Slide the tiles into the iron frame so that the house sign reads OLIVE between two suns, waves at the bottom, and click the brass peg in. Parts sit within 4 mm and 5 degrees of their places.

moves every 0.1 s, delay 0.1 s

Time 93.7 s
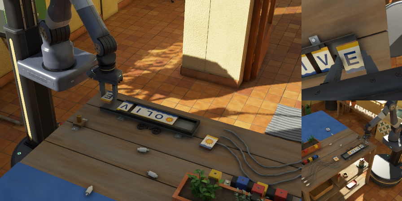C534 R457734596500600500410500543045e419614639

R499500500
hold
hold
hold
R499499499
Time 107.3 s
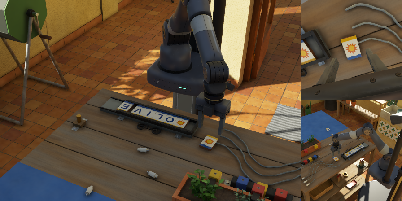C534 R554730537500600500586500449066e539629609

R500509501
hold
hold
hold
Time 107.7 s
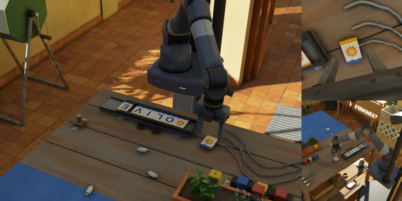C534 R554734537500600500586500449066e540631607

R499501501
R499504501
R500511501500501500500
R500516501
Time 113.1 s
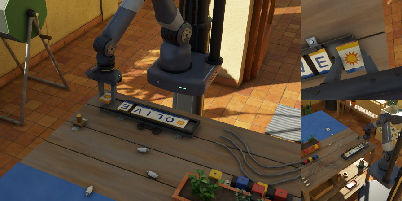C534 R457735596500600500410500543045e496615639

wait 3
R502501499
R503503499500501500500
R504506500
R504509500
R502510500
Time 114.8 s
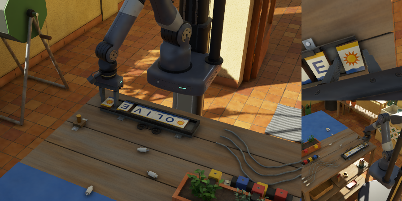C534 R458741595500600500410500544052e494617636

R500491501
R498492502
R491495505
R483498509
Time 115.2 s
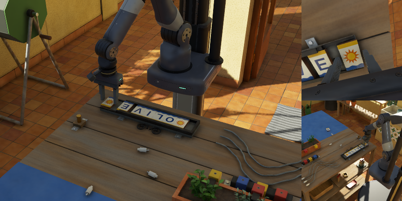C534 R457737596500600500410500544052e495616638

R476499513
R473499515
R478501512
R484503508
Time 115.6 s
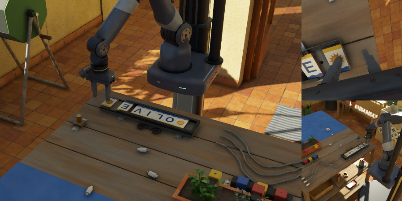C534 R447737601500600499410500544052e490617640

R492506505
R498508502
R502506500
R504503498
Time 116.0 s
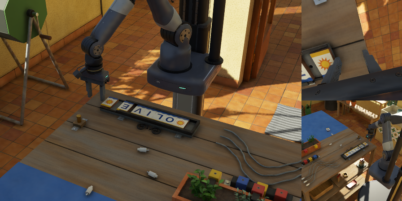C534 R444740602500600500410500544052e488619639

R508500496
R514499494
R520499491
R524500488
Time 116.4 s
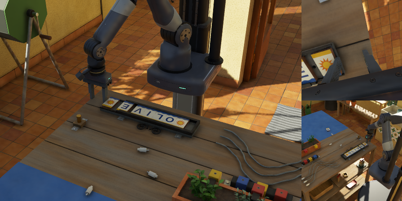C534 R449740600500600500410500544051e491618638

R526500487
R525500488
R521499490
R517499492500500499500
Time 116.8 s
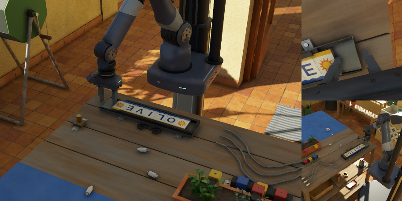C534 R459740595499600500410499544051e496617636

R510500495
R505500498
hold
hold
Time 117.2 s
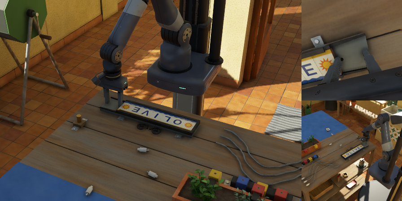C534 R463740593500600500410500544051e497616635

R500498500
R499494501
R498484501
R496475500
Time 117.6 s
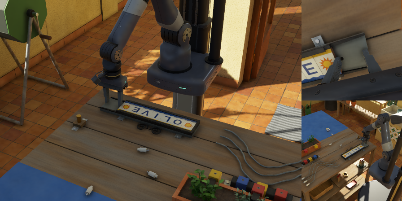C534 R463737593500600500410500544052e498615637

R490471494
R484473487500500500491
R474482477
R466492470
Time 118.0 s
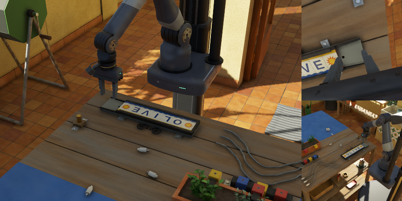C534 R456727587500600500410500544043e498615637

R462498466
R462499466
R463500467
R467500470
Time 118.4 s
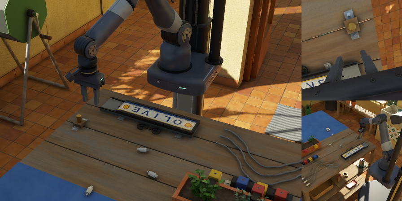C534 R441726573500600500410500544043e490623629

R476500477
R485499486
R493500494
R498502499
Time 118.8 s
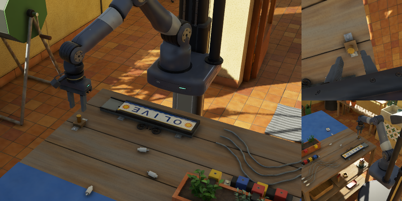C534 R432726564500600500410500544043e483632622

R500502500
R500502501
hold
hold
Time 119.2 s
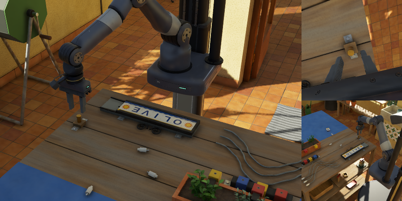C534 R431728564500600500410500544043e482633621

R501500501
hold
hold
R501501500
R501504500
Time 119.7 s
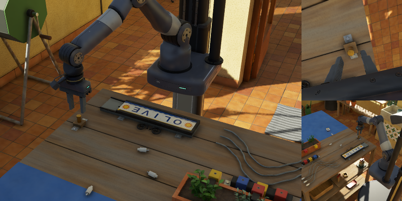C534 R432728564500600500410500544043e482633621

R501510500
R501516500
R501517500
R501515500
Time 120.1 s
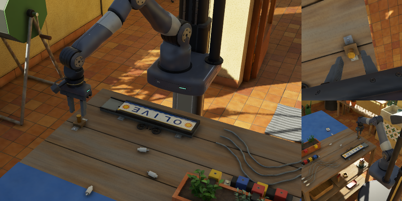C534 R432733563500600500410500544043e481635620

R501509500
R501504501
hold
hold
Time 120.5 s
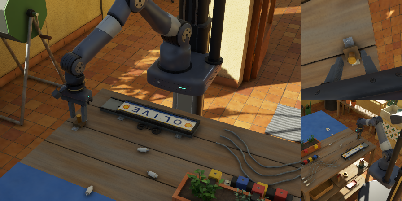C534 R432737563500600500410500544043e480636619

R500499501500500500460
R500499501500500500460
R500499501500500500462
hold
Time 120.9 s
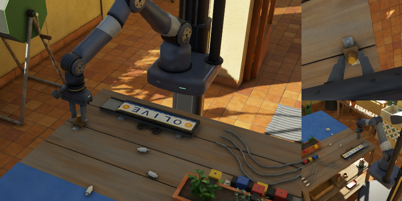C534 R432737563500600500410500544025e480636619

hold
hold
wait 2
R500496500
R500492500
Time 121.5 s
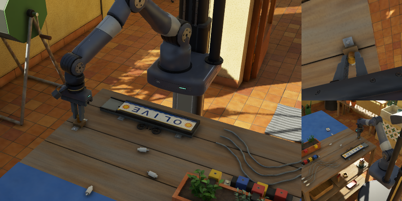C534 R432737563500600500410500544018e480637619

R501482501
R503473503
R508470506
R514474511
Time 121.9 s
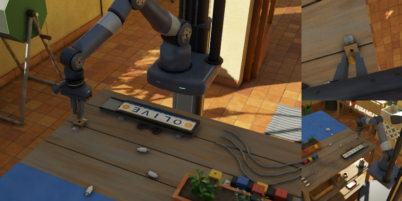C534 R433728564500600500410500544018e483631622

R524483517
R532492523
R537497527
R539499529
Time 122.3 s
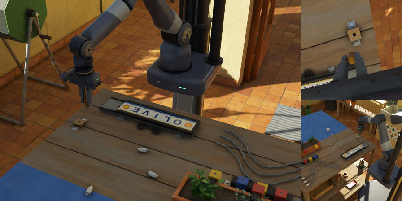C534 R442723571500600500410500544018e490624628

R540500529
R539500528
R535503526
R528508521
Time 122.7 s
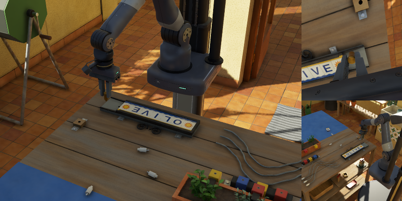C534 R459723583500600500410500544018e501614638

R518514513
R509517507
R503513503
R500507501
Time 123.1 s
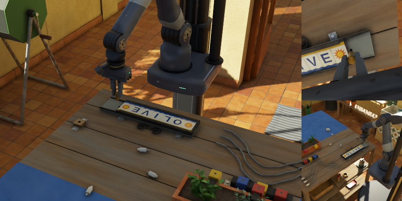C534 R467728590500600500410500544018e504612640

hold
hold
hold
R501500501
R502502501
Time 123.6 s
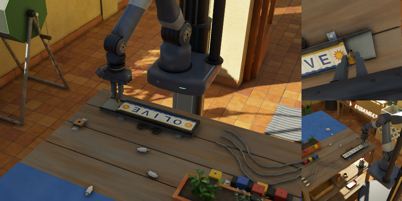C534 R467730590500600500410500544018e503612639

R503504501
R503506502
R502507502
R500507501
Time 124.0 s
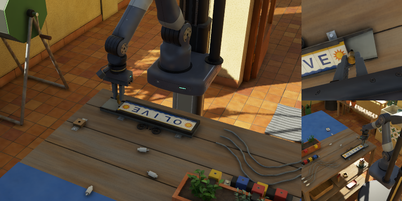C534 R469733591500600500410500544018e502613638

R500505500
R500503500
R500503500
R500504501
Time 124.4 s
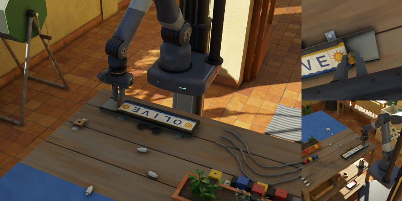C534 R469735590500600500410500544018e502614637

R500504501
R501505501
R501506501
R501507502
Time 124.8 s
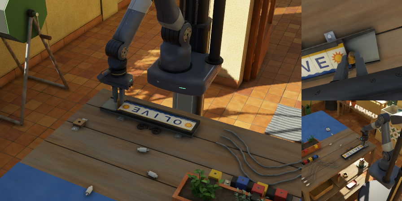C534 R468736590500600500410500544018e501614636

R501508502
R501509502
R501509503
hold
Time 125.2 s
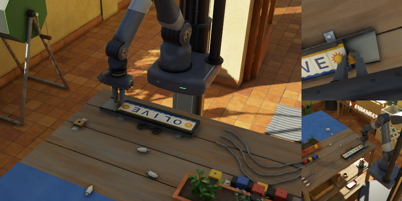C534 R468737590500600499410500544018e501614636

R501508502
R501506502
hold
hold
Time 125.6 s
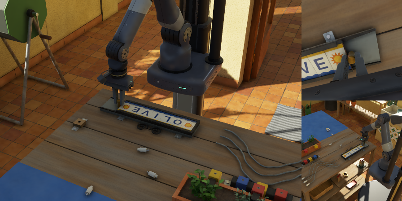C534 R469737591500600500410500544018e501615636

R501505502
R501504502
R501502502
R501500501
R501499501
R500498501
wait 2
R501499501
R501500501500500500511
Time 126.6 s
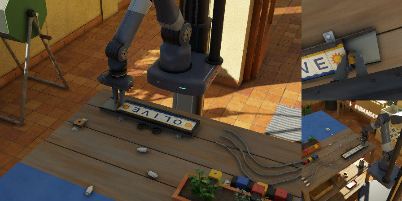C534 R469737591500600500410500544018e501615636

hold
hold
hold
R500499501500500500540
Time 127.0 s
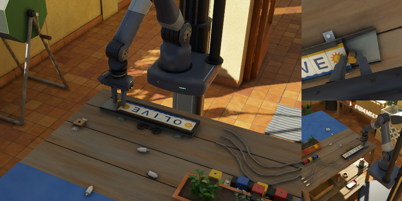C534 R469738591500600500410500544029e501615636

R500496501500500500540
R500491501500500500540
R501479502500500500540
R503468505500500500535
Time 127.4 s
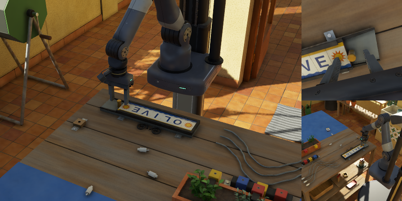C534 R469733591500600500410500544064e503613638

R509459513
R516456522
R519457525
R518463523
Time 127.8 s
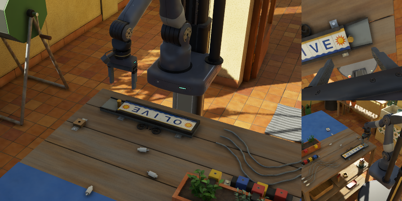C534 R473717598500600500410500544090e511607649

R511475515
R505487507
R501495502
hold
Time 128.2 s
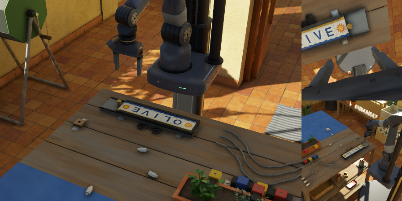C534 R478707603500600500410500544090e519604661

hold
hold
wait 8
R499500501
hold
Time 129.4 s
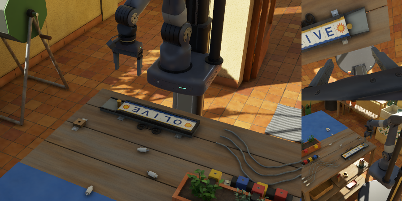C534 R477708603500600500410500544090e519604661

hold
R500500500
hold
hold
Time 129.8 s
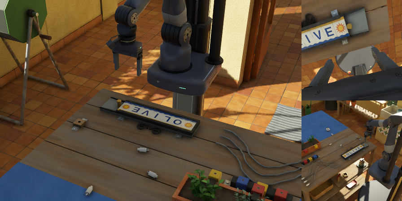C534 R477708603500600500410500544090e519604661

hold
hold
hold
hold
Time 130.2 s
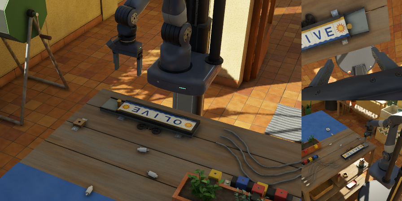C534 R477708603500600500410500544090e519604661

done
